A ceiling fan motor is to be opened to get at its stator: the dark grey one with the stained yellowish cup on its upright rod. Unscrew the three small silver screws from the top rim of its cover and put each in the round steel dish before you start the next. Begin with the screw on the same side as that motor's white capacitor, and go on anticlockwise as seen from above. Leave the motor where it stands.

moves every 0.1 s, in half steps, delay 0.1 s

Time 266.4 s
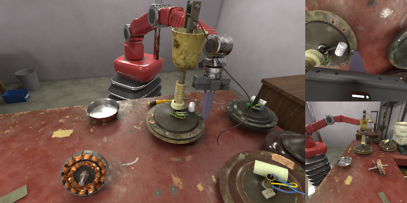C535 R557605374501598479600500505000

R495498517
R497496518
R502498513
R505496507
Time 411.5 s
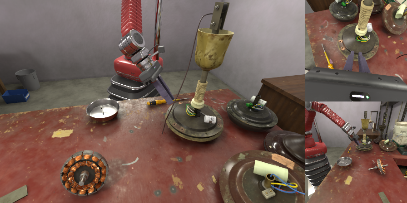C535 R524596387558579480467501406018

R509522493500502502500
hold
hold
R500498502
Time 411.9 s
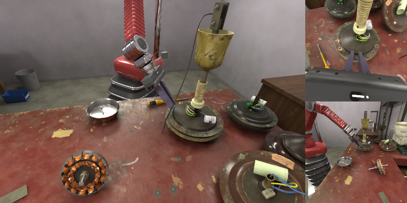C535 R525600386557579479466500406018

hold
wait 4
R497506493
R494514489
R493518491
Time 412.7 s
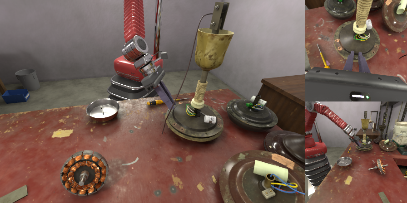C535 R524601385557579479466500406018

R498514498
R500512500
R502508500
hold
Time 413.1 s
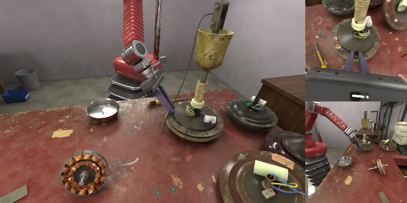C535 R524604384557579479466500406018

hold
R500502500500500500482
hold
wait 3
R502502502500500500500
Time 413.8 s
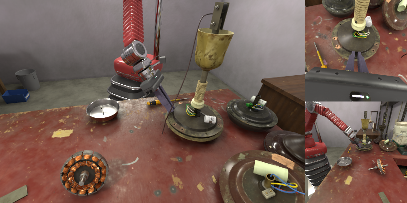C535 R524604384558579479466500406010

hold
hold
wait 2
R502502502500504500500
R501502504500510500500
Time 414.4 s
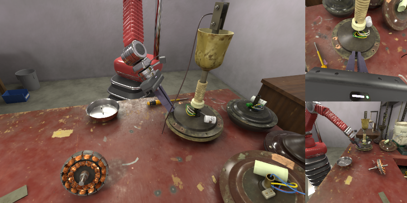C535 R524604384558579479466500406009

R503502507500516500500
R504502511502518500500
R505502517502520500500
R505502519502522500500
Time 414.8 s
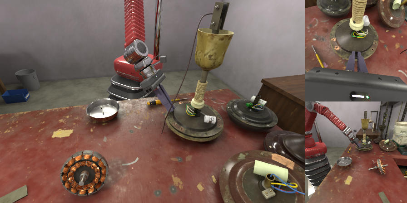C535 R524604385555579472455499411009

R505502519502522500500
R507502519502522500500
R507502519502520500500
R509502520504518499500
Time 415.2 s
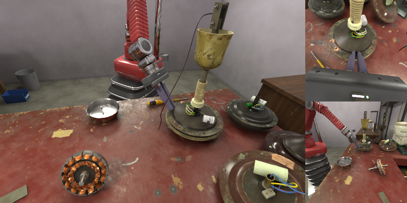C535 R525604388549579463442499419009

R507502517502518498500
R508502522502518500500
R508502522502518500500
R507502519504516501500
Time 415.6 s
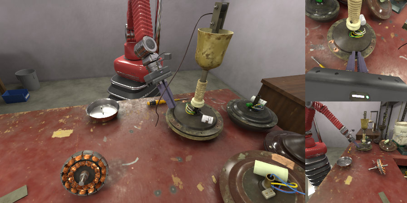C535 R526604391544579457432499427009

R505502517502514498500
R507502517502512498500
R506502513502508498500
R504504511502506500500
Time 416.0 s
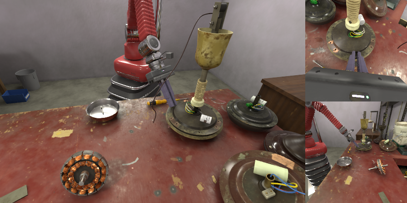C535 R527603393541579454426499433009

hold
hold
hold
hold
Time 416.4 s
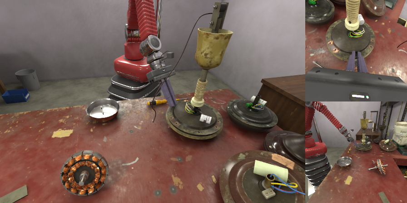C535 R527603393540578452424499435009

hold
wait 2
R501502504
R502500502504498499510
R500500502504500499508
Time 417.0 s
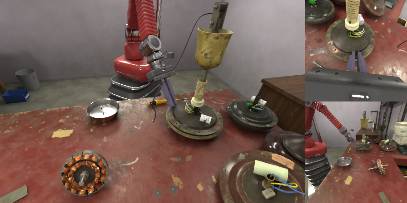C535 R527603393540579453425499434009

R500500502502500500500
hold
hold
hold
R500500500
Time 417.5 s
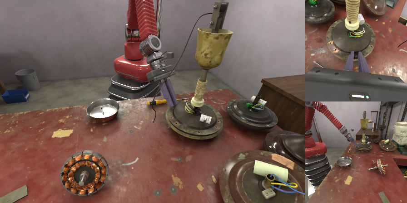C535 R527604393540579454425500434017

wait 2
R495476505500498500523
R490454512500494500500
R487454516498484498500
R488478520499474496500
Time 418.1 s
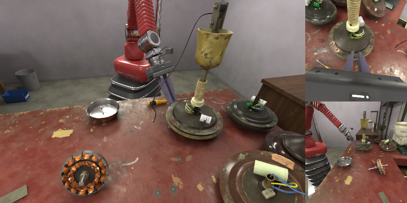C535 R525597395543579455428500431023

R488494520499468494500
R490498521499466494500
R488500520499464494500
R488502522499464494500
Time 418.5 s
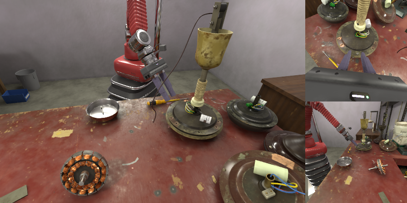C535 R523597399555577466446502416040

R488502524499464494500
R488500524499464494500
R488502524499464494500
R488504524499464494500
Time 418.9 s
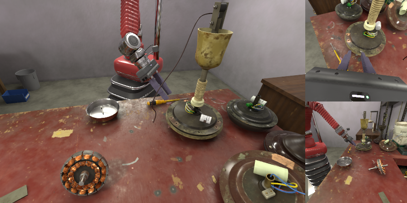C535 R520598404565574481469503405040

R487508526499464496500
R487510528499464496500
R487518530499462494500
R485522530499462494500
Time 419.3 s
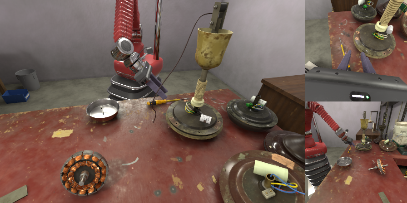C535 R517601410570571498495502400040

R486526532499464494500
R484524532499466494500
R485522530499468496500
R488518524499472496500
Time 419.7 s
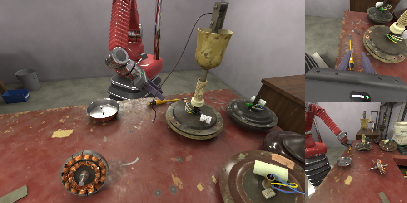C535 R514606416571568515519501402040

R492514521499478496500
R493512517500482498500
R496506510
R497500504500496500500
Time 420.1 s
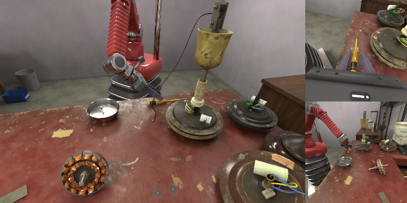C535 R513609419570567524532501405040

R500498502
hold
hold
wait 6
R502508500
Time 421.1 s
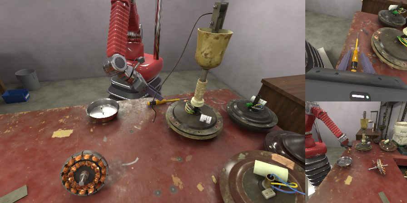C535 R513609419570567524532501405040

R502522500500502500500
R502530500
R500530500
R500528500
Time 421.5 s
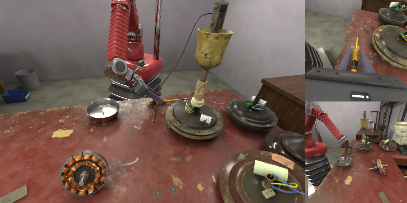C535 R513615419570567523531501405040

R500522502
R500512500
R500502500
hold
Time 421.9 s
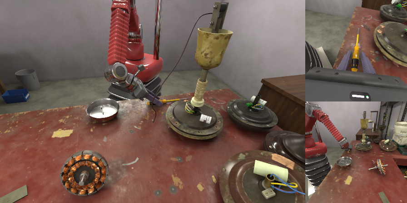C535 R513618419570567523531501405040

hold
R500498500500500500460
hold
hold
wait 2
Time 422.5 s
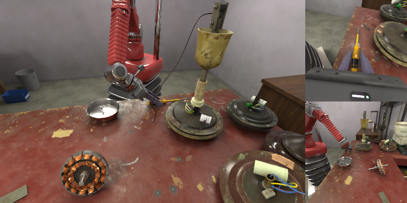C535 R513618419570567523531501405030

hold
hold
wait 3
R502470502498500500500
R502444500496498499500
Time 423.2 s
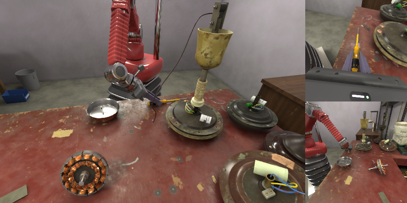C535 R513618419570567523531501405023

R505430497490492498500
R507440493485484495500
R510450490477478494500
R510460488475474494500
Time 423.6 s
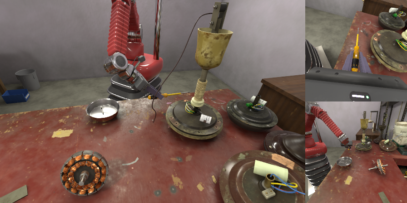C535 R514607418570568523536494407023

R510464490475474494500
R510466490475474494500
R510464490473476493500
R512464490473474493500
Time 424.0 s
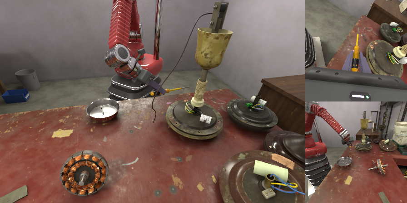C535 R516600416569569523552476418023

R510462492475474494500
R509462493475474494500
R510462492475476494500
R510460492474474496500
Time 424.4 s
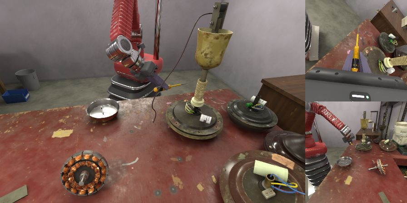C535 R518592414568570523565458437023

R509460493474474496500
R507460495472474495500
R507460495474474496500
R507458495474474498500
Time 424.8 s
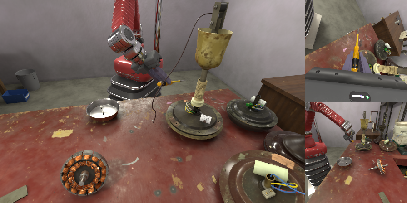C535 R519584412566572522573446459023

R507458495474474498500
R507460497474474498500
R505460497474474498500
R505462497474476498500
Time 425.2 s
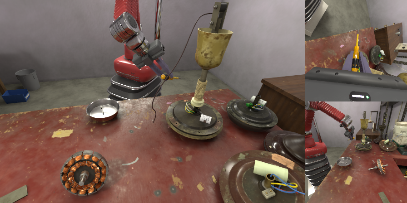C535 R521576411563575520578439484023

R503464496474476496500
R503466496472474495500
R503466496472474497500
R503468496474474498500
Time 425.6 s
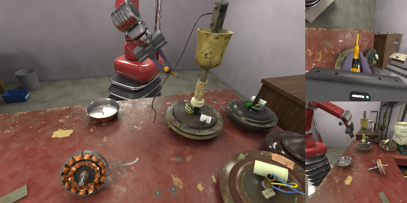C535 R521570410562577517577437506023

R503470496474476498500
R503474496474476496500
R503476496472474495500
R503478494472474495500
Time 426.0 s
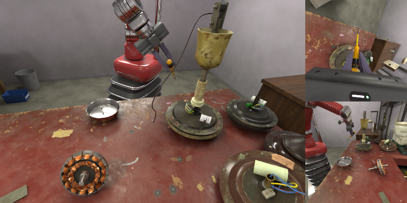C535 R522564409560579513572439534023

R503478496472476497500
R503482496474476498500
R503482496474474496500
R503482494474474496500
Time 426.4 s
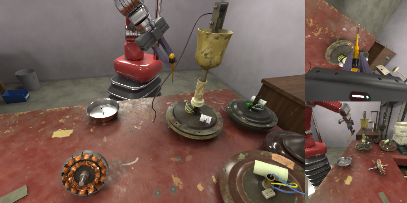C535 R522561409560580509563446555023

R503482494472476495500
R505484495472476497500
R503486494474474498500
R503488494474474498500
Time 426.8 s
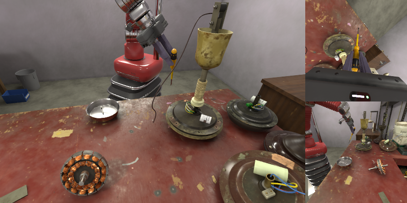C535 R523557407561579505548458577023

R503488494474476496500
R505486497472476495500
R503486494472476497500
R503486494472474497500
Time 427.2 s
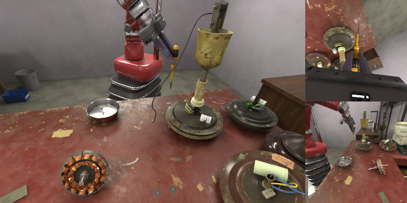C535 R524555406562578501532473591023

R503488494474474498500
R503490494474476500500
R503488494472476499500
R503488494472476499500
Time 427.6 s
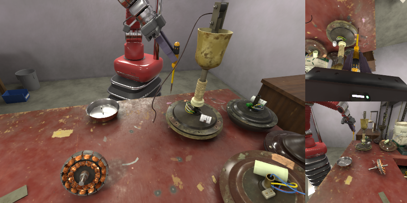C535 R524554405563578497515491598023

R503488494472476499500
R503492494474476500500
R503498494476478500500
R501510494480482499500
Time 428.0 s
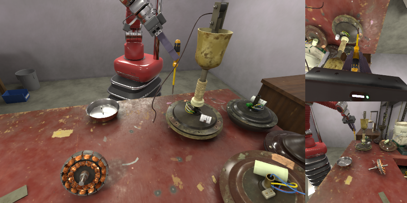C535 R525552403564577494497510599023

R500526498486488500500
R500538500
R502528500498498500500
hold
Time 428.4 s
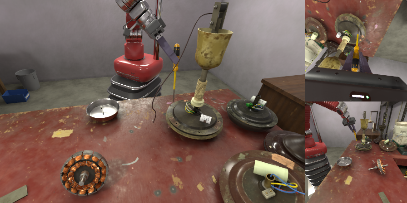C535 R525558403565576492490518598023

hold
R500496502
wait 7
R496500499500502500500
R492504501500506500500
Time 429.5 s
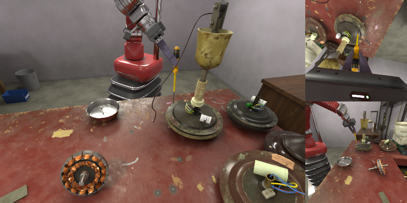C535 R525559403565576492490519598023

R492504501
R496502499
hold
hold
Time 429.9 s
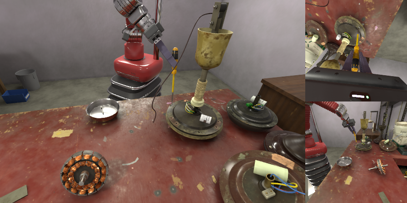C535 R524560403565576491493519598023

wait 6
R502500502
R502502502
R502502502
hold
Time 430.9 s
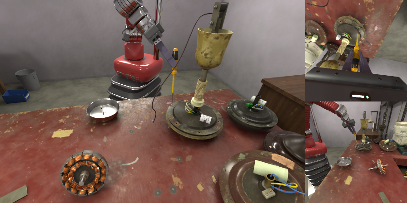C535 R524560403565576491493519598023

R502500502
R504500501500500498500
hold
R504502501
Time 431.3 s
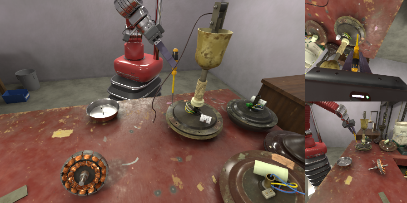C535 R524561403565576490493519598023

R503498496504500499500
R502496488508500499500
R501496482512500500500
R501496480512500500500
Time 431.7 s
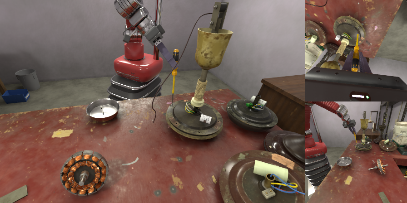C535 R525561401565576493493515599023

R500498486
R499498494502500498500
hold
hold
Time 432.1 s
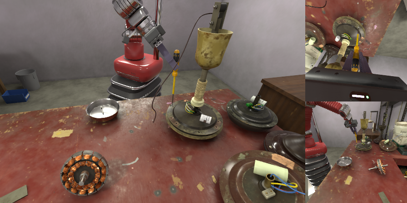C535 R524561399565576497493510599023

hold
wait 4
R500502498502496500500
R501504494504494501500
R501504494504488501500
